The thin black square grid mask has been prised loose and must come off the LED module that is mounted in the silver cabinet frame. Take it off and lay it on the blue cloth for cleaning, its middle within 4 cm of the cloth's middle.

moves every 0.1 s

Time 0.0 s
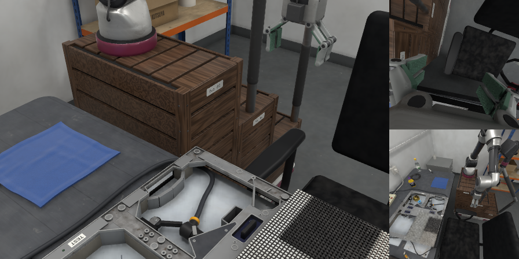C535 R557594464500600500577501436112

R500499501500500500494
R499499496499501498500
R498500488499501495482
R497501479498502491500
R497502471496503488486
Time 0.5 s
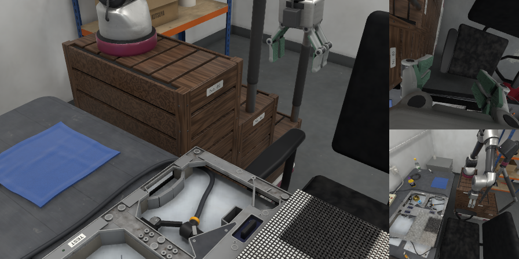C535 R556595457509600498575492434091

R497502467495504486500
R497501466494505486486
R497501466493505486500
R496501467492506486486
R496501466491506487500
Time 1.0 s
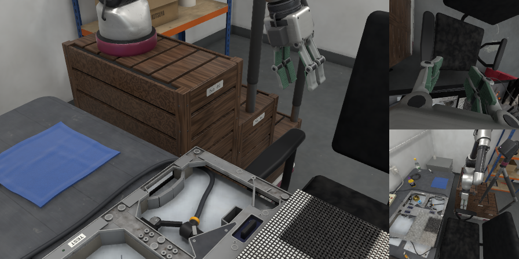C535 R554597438533593485563466430058

R496501466490507488486
R496502466490508489500
R496502466489508489493
R496502466489509491500
R495501466488510492500
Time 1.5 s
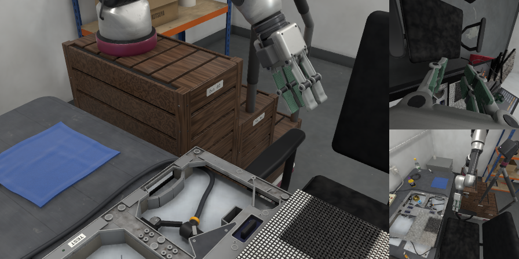C535 R552598419546580462543443431040

R495502466488511493500
R495502466487511494500
R495502465487513496500
R494502466487514497500
R495502466488514498500
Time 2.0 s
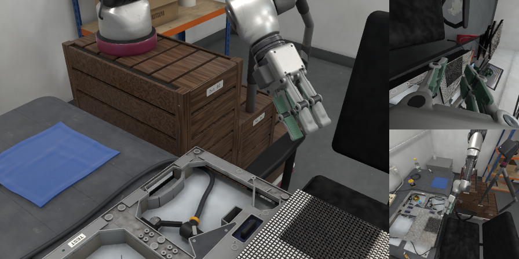C535 R550600400541565436523425438040

R495501467488514499500
R495501466488514500500
R495501466488515500500
R495502466489515501500
R495501467489515502500
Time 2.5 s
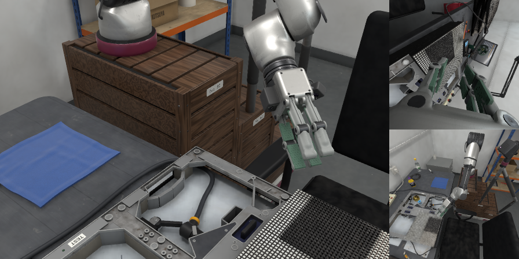C535 R547602380520550416508413451040

R496500472491513501500
R497500479493510501500
R498499487495506501500
R500499496498503500500
R501498501
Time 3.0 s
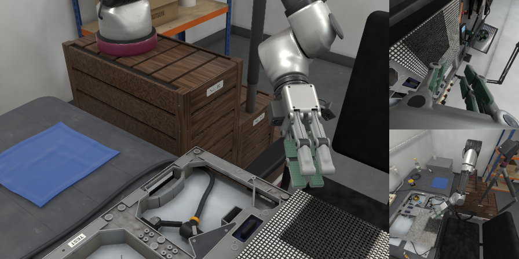C535 R545603371507542410503409458040

hold
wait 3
R500497502
R500496502
hold
hold
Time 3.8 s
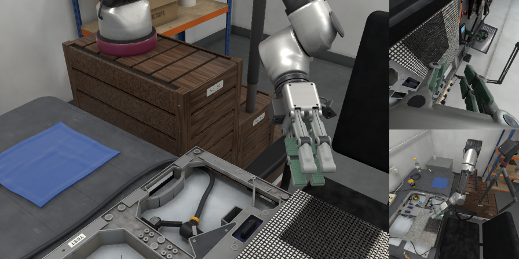C535 R546602372508542410503409458040

hold
R503505493
R507512484
R510518477
R512521474
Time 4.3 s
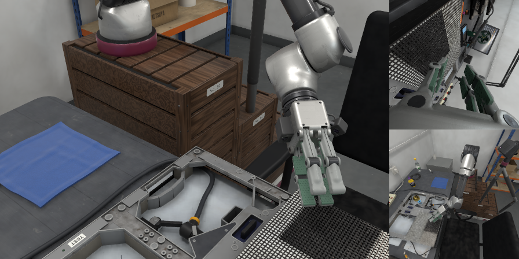C535 R549609364507543410503410458040

R510523475
R508521480499499500500
R505518490
R503514498
R505507507500500500500
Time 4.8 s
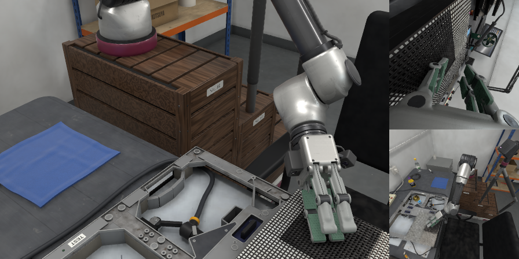C535 R552618356508542409504409458040

R510502515
R514501520
R515500520
R515500519
R514498518
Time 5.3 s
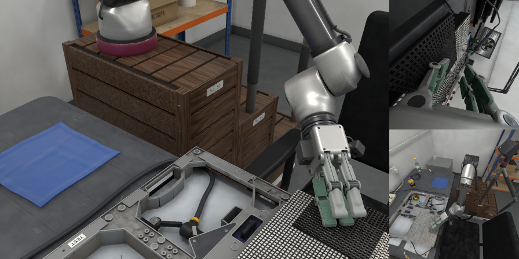C535 R560619365507542409504409458039

R509490515499500500500
R506483515497500500500
R506486528492500499500
R510495545487500499500
R512499553485500499500
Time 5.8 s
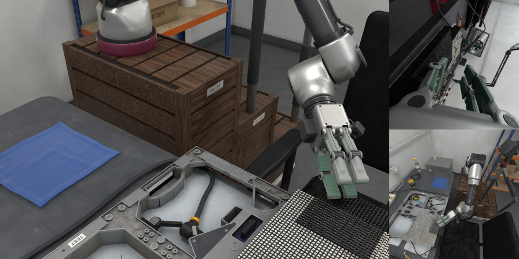C535 R565615381508530405503404471040

R512501553484500499500
R509509548483500498500
R507518539483500498500
R503525523486500499500
R500526509489500499500
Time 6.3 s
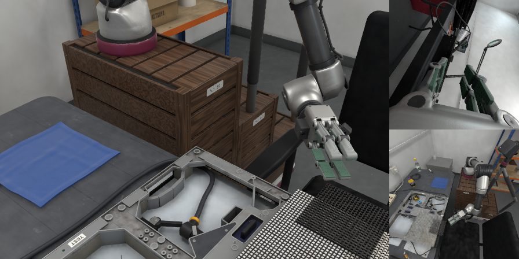C535 R568622399509505401501400495040

R498516502
R499505502497500500500
R500499502499500500500
R500499501
R500498499
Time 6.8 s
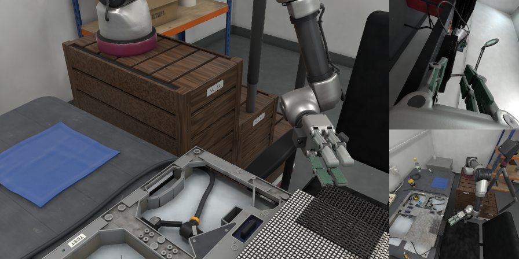C535 R568627400508500400500400500040

R498498490
R497498479
R497498471
R497498470
R497498476501500500500
